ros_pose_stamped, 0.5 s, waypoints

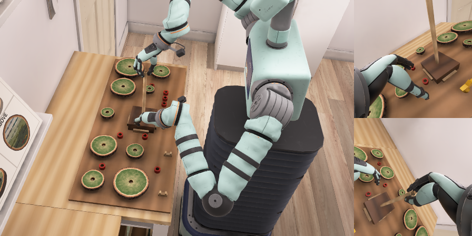R 454 28 260, 0 -1 -100, 94 35 0, 10, tips 13 28 105, 20 50 106, 5 51 105. L 415 130 111, -3 -37 -93, -100 9 0, 76, tips 12 5 105, 18 -84 106, 4 -83 106. Base. Camera 347 1019 1083, -2 -69 -72, -99 -8 10
right_pose: {position: {x: 0.4541, y: 0.0278, z: 0.2600}, orientation: {x: 0.571, y: 0.821, z: -0.002, w: 0.002}}
right_gripper: {position: 0.0102}
right_thumb: {thumb_x: 0.0130, thumb_y: 0.0281, thumb_z: 0.1047}
right_index: {index_x: 0.0200, index_y: 0.0504, index_z: 0.1057}
right_middle: {middle_x: 0.0053, middle_y: 0.0514, middle_z: 0.1051}
left_pose: {position: {x: 0.4146, y: 0.1298, z: 0.1111}, orientation: {x: 0.660, y: -0.726, z: 0.129, w: 0.141}}
left_gripper: {position: 0.0763}
left_thumb: {thumb_x: 0.0125, thumb_y: 0.0052, thumb_z: 0.1048}
left_index: {index_x: 0.0182, index_y: -0.0841, index_z: 0.1056}
left_middle: {middle_x: 0.0038, middle_y: -0.0834, middle_z: 0.1057}
base: {forward: 0.0000, left: 0.0000, turn_left: 0.000}

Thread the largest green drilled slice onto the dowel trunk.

right_pose: {position: {x: 0.4538, y: 0.0287, z: 0.2582}, orientation: {x: 0.818, y: 0.576, z: -0.004, w: 0.003}}
right_gripper: {position: 0.0000}
right_thumb: {thumb_x: 0.0132, thumb_y: 0.0332, thumb_z: 0.1042}
right_index: {index_x: 0.0197, index_y: 0.0440, index_z: 0.1054}
right_middle: {middle_x: 0.0054, middle_y: 0.0464, middle_z: 0.1054}
left_gripper: {position: 0.0764}
left_thumb: {thumb_x: 0.0128, thumb_y: 0.0049, thumb_z: 0.1047}
left_index: {index_x: 0.0181, index_y: -0.0841, index_z: 0.1056}
left_middle: {middle_x: 0.0039, middle_y: -0.0837, middle_z: 0.1057}
base: {forward: 0.0000, left: 0.0001, turn_left: 0.000}
